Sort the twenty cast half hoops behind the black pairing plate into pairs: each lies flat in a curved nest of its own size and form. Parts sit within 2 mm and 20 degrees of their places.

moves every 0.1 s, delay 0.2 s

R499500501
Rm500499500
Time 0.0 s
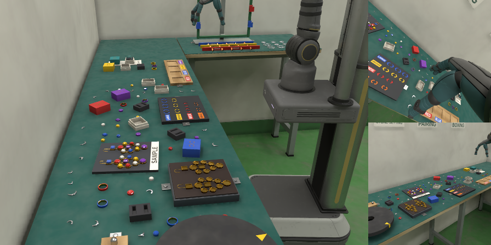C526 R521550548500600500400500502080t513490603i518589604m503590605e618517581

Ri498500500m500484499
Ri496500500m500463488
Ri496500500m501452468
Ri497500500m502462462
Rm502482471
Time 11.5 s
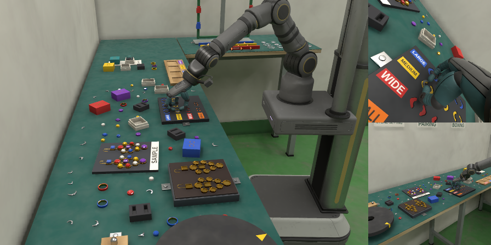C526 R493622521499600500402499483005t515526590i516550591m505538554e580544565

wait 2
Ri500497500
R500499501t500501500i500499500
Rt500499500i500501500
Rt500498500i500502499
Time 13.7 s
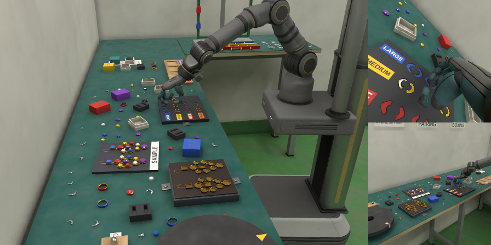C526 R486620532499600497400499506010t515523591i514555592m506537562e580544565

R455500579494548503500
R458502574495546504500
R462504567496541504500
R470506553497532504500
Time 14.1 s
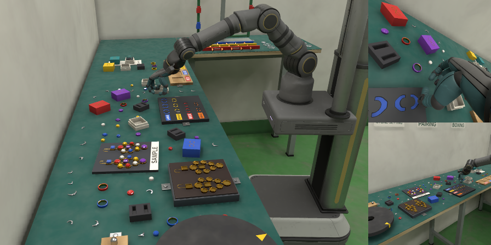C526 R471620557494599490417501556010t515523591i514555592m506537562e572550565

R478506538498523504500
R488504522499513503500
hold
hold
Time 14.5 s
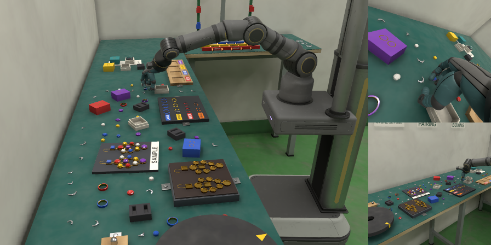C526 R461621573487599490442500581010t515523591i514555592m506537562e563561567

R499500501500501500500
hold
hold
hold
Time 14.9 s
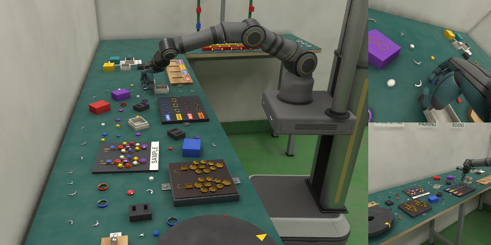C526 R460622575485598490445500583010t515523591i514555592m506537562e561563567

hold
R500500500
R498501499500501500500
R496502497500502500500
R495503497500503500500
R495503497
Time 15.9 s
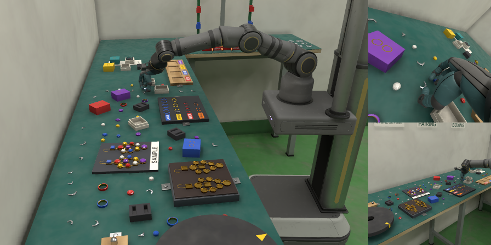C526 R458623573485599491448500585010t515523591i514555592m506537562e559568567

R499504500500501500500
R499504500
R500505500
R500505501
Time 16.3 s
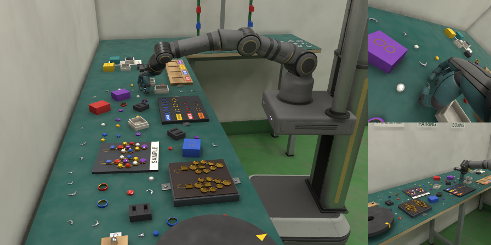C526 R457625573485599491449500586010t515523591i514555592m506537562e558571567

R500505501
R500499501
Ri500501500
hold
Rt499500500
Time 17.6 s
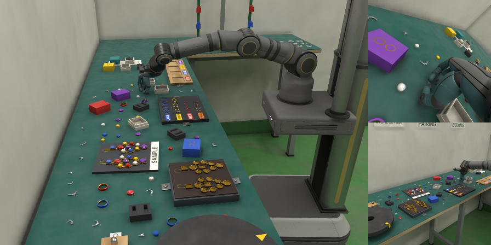C526 R457625573485599491449500586006t515526590i515553592m506537562e557572567

Rt500498499i501498499
Rt500501498i501497497m500500497
hold
R500500500t500505498i500496498
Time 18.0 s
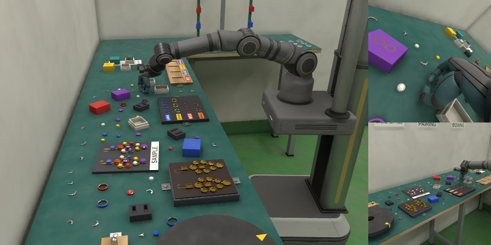C526 R457625573485599491449500586004t515526591i515550593m506537562e557572567

Ri500496499m500500497
hold
Rm500500497
Rm500500497
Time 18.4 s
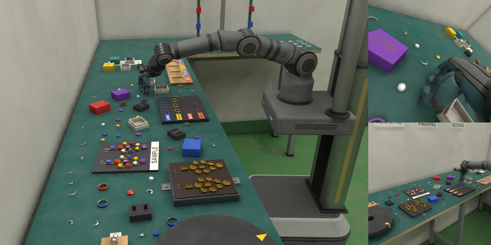C526 R457625573485599491449500586005t515526590i515550591m506537559e557572567

hold
R500498501
R501493501
R502487499500499500500
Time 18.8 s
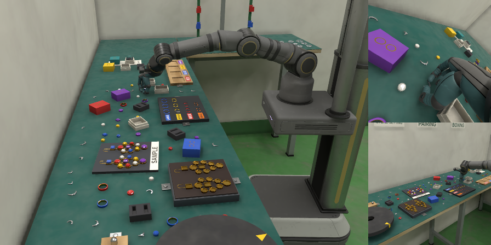C526 R457625572485599491449500586005t515526590i515550592m506537555e557572566

R505483495500495500500
R509483488500489500500
R515488479500481500500
R522493470500473500500
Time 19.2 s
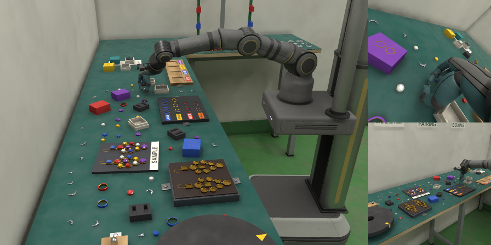C526 R458622572485599491448500585004t515526590i515550592m506537555e558570566

R528498462500465500500
R533499457499461500500
R535499454499458500500
R535499453499458500500
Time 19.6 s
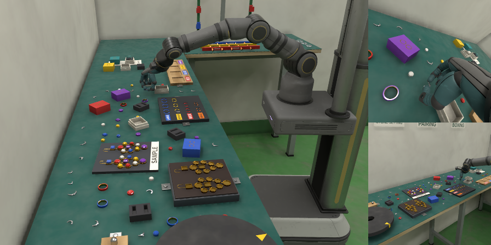C526 R464620563488599488428500569004t515526590i515550592m506537555e566557565

R535500453500457500500
R534500453500457500500
R534500453500457499500
R533499453500458499500
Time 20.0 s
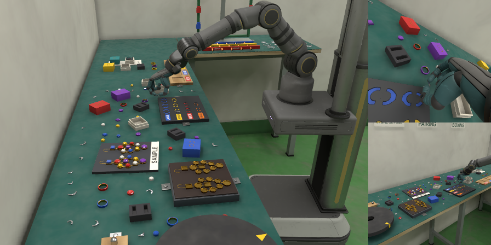C526 R475620548495598483404500528004t514526590i515550592m506537555e575546570

R531499456500461499500
R527499462499465500500
R521501471499473500500
R514503480499481499500
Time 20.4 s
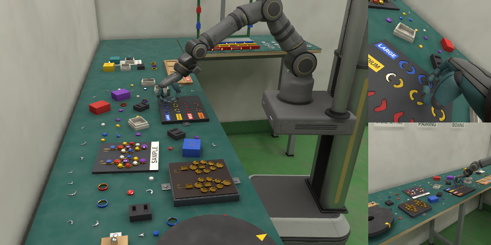C526 R487620533503599484402500481004t514526590i515550592m506537555e577544577

R508504489499489499500
R503504495
hold
hold
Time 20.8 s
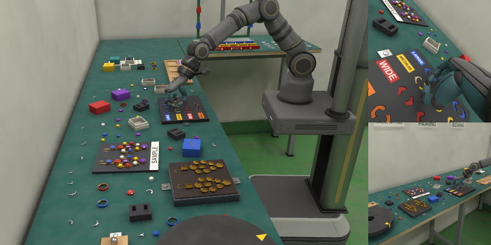C526 R492620525507599485410500457004t514526590i515550592m506537555e575545582

hold
Rt501504499m500501499
R500501501500501500500
R499503501
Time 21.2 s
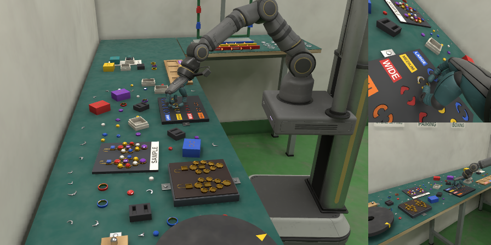C526 R493621524508599485410500455004t515526590i515550592m506537555e574545582

R499503501500501500500
R499503501
R500502501
hold
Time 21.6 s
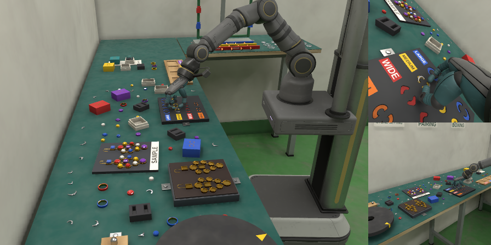C526 R493622524508598484410500456005t515526591i515550592m506538554e574546582

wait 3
R500500500
hold
hold
Rt500503499i501497498
Rt500501500i500499500
Rt500499500i500501500
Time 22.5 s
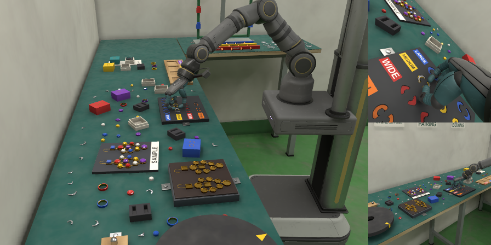C526 R493622524508599485410500456005t515526591i515550592m506538554e574546582

Rt500498500i500502500
Rt500497500i500503500
Rt500496501i500503500
Rt500495501i499504500
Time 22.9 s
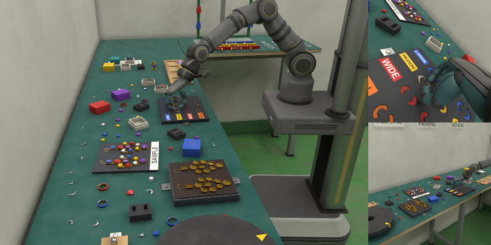C526 R493623524508599485410500456006t515526590i515550592m506538554e574546582

Rt500496500i499504500
Rt499496500i499502500
hold
hold
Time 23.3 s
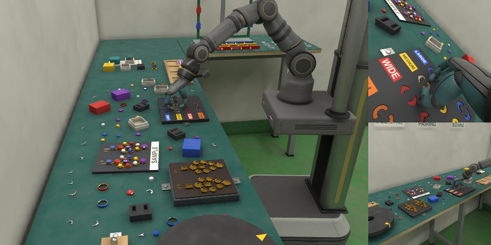C526 R493622524508599485410500456012t515522591i515554592m506538554e574546582

Rt500501500i500501500m500499508
Ri500499500
Rt500502499i500498499m500499505
Rm500500499
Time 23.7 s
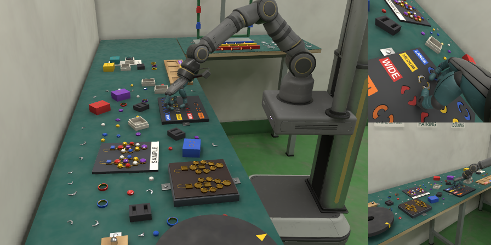C526 R493623524508599485410500456013t514520590i514555592m506537557e574546582

R500498500t500501500i500499500m500500498
R500495501i500502500m499500500
R502492498500503500500t500499501i500504501m500500503
R506490492499507500500m500500503
R513492480498515499500
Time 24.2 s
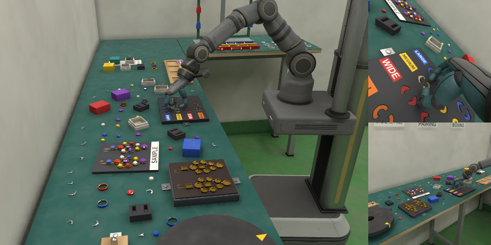C526 R493622524508599485410500456010t514522590i515554591m505537559e574546582

R520495467497523499500
R527498456496531499500e531489448
R531498448495536500500e535494442
R534498444495540500500e535501441
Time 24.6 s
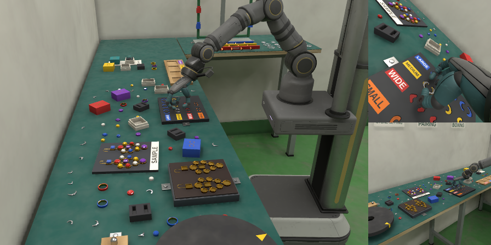C526 R496620519506598482405501469013t514521591i515557592m505537562e578542575

R536497439494543501500e532509441
R537497436494545502500
R538498434494547504500
R538499435495546504500
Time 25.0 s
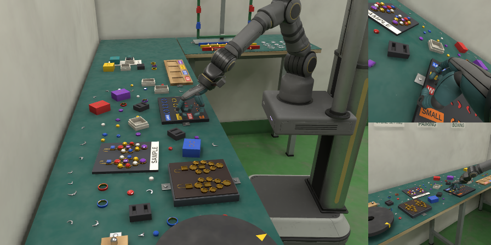C526 R506620501499597476401501510013t514521591i515557592m505537562e589542557

R537502439495542504500
R533504448496536504500
R526506461497528503500
R518506474498519502500
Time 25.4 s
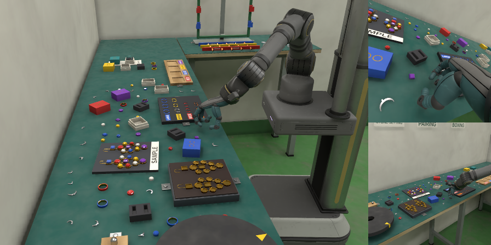C526 R518620480482595475418500558013t514521591i515557592m505537562e595552538

R510504486
R505502494499505500500
R501500499
hold
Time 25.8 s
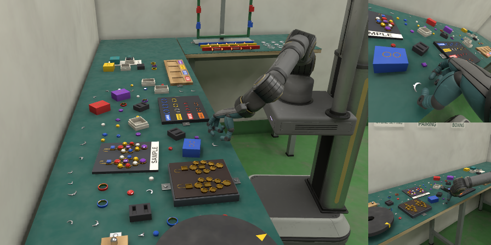C526 R524622469474594479436499577013t514521591i515557592m505537562e595566528

hold
hold
hold
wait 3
R499500501
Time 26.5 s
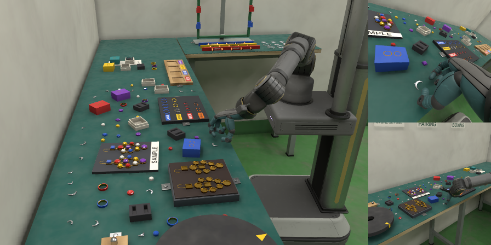C526 R525622469473594479437500578013t514521591i515557592m505537562e595567528

R497501500500499500500
R496502498
R495503497
R495503497
R495504498
R495503498
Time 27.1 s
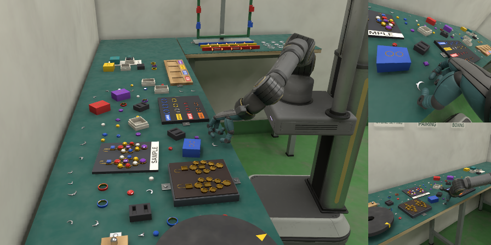C526 R524622468473594479437500577013t514521591i515557592m505537562e594569527

R497504499
R498504499
R499504500499499500500
R499505500
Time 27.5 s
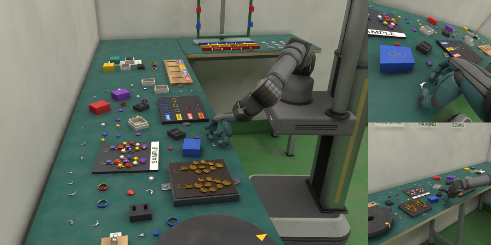C526 R522624467474594479437500577013t514521591i515557592m505537562e593572526

R499505501
R500505501
hold
R500499501i499501500
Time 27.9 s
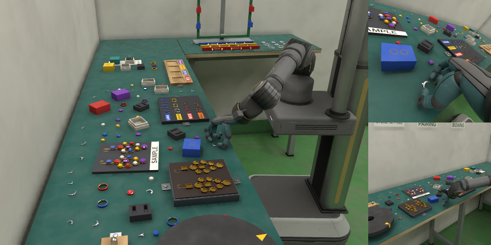C526 R522625467474594478436500577013t514521591i515557592m505537562e592572526

hold
Rt499500500
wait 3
Rt501504500i501496500
Rt501505500i501495500
hold
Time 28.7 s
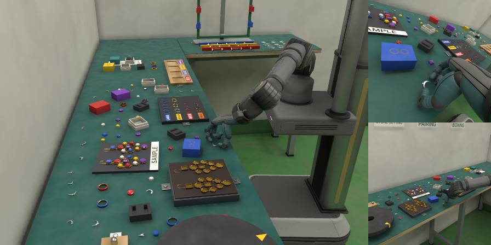C526 R522625467474594478436500577013t514521590i514558591m505537562e593572526

Ri500495500
Rt500498500i500499500
Rt499499499i500498499m500500499
Rt500502498i501497498m500500497
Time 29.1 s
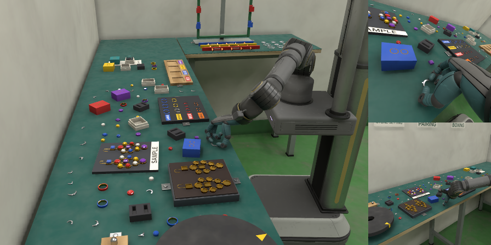C526 R522625467474594478436500577008t515525591i515554592m505537562e593572526

Rt500503498i501496498
Rt500503499m500500497
Rm500500497
hold
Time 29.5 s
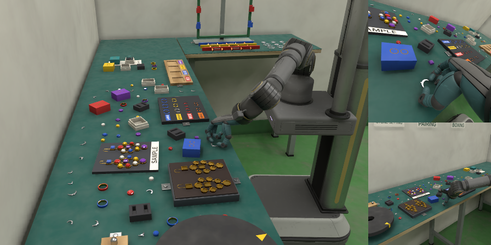C526 R522625467474594478436500577008t514524590i515552591m506537560e593572526

Rm500500497
hold
R500496501
R499490501m500501498
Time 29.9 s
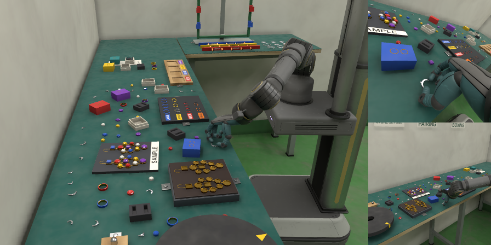C526 R522625467474594478436500577007t514524590i515552591m506537556e593572526

R495485506500497500500
R489482514500493500500
R479485529500486500500
R468490544500478500500
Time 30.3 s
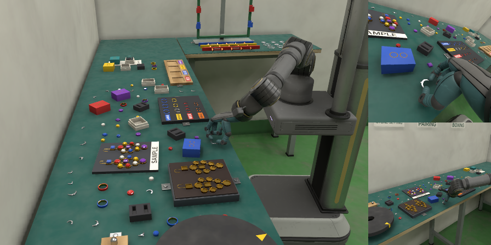C526 R521622468474594477435500576008t514524590i515552591m506538554e593571527

R458496559500471500500
R451499569500465500500
R447500576500462499500
R445501578500460499500
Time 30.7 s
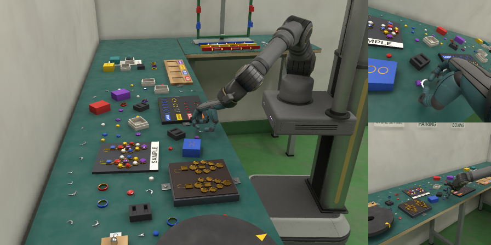C526 R511619481480594472418500558008t514524590i515552591m506538554e593556536

R447500574499461500500
R450499568499464501500
R458498556499471501500
R467499543499478501500
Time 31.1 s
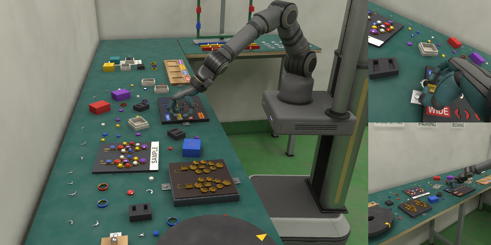C526 R494620505496594467402502518008t514524590i515552591m506538554e584545555

R479501527499486501500
R489504515
hold
hold
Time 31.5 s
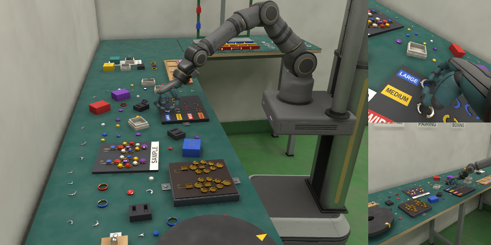C526 R484620518503594466400501493008t514524590i515552591m506538554e573547573

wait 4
R501500501
hold
hold
R500500500
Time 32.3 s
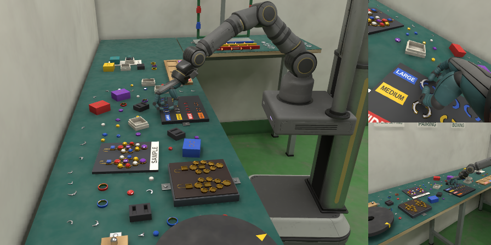C526 R484621519503594466400500492008t514524590i515552591m506538554e572548575

hold
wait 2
R500500502
R500501503500499500500
R500502504
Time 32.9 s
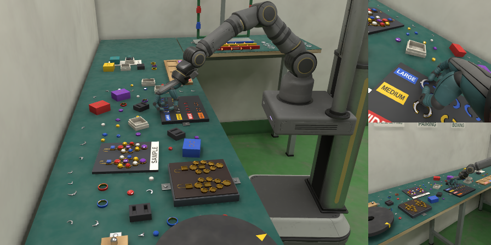C526 R484621519503594466400500492008t514524590i515552591m506538554e572548575

R500502503
R500502502
hold
hold
